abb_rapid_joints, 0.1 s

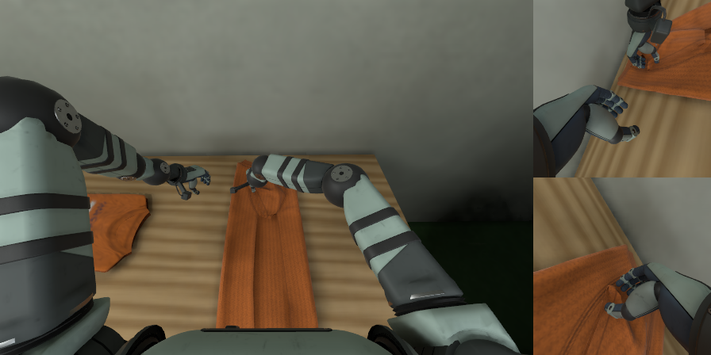R joints 86 -5 64 58 44 20 -38, 598 59 33, -1 -1 -100, 98 21 -1, 33, tips 13 16 104, 18 62 105, 4 62 105, -10 63 102. L joints 129 11 -11 105 -28 5 -40, 530 228 120, -1 -1 -100, -87 49 1, 35, tips 12 -16 104, 17 -63 105, 3 -63 105, -10 -64 102. Torso joints 762. Base. Head 0 52. Camera 131 2 688, 61 0 -79, 0 -100 0
T_ROB_R: MoveAbsJ [86.3,-5.1,63.9,58.2,44.4,20.0,-37.6], vmax, fine, tool0;
T_ROB_R: g_MoveTo 33.1;
T_ROB_R: Set_thumb [12.5,16.4,104.2];
T_ROB_R: Set_index [17.7,61.9,105.2];
T_ROB_R: Set_middle [3.5,62.4,105.2];
T_ROB_R: Set_ring [-10.4,63.0,102.0];
T_ROB_L: MoveAbsJ [128.6,10.7,-11.4,105.5,-27.6,5.1,-39.9], vmax, fine, tool0;
T_ROB_L: g_MoveTo 35.0;
T_ROB_L: Set_thumb [12.2,-15.7,104.0];
T_ROB_L: Set_index [17.5,-63.1,105.3];
T_ROB_L: Set_middle [3.0,-63.5,104.7];
T_ROB_L: Set_ring [-10.1,-63.6,102.1];
Set_torso [762.3];
Set_base [0.0,0.0,0.0];
Set_head [-0.1,51.9];

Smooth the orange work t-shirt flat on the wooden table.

T_ROB_R: MoveAbsJ [85.1,-6.5,63.4,55.2,44.0,19.6,-37.7], vmax, fine, tool0;
T_ROB_R: g_MoveTo 33.3;
T_ROB_R: Set_thumb [12.6,16.1,104.3];
T_ROB_R: Set_index [17.7,62.1,105.3];
T_ROB_R: Set_middle [3.5,62.6,105.3];
T_ROB_R: Set_ring [-10.5,62.8,102.0];
T_ROB_L: g_MoveTo 35.1;
T_ROB_L: Set_thumb [12.0,-15.5,104.5];
T_ROB_L: Set_index [17.5,-63.3,105.3];
T_ROB_L: Set_ring [-10.1,-63.4,102.1];
Set_head [0.1,52.0];
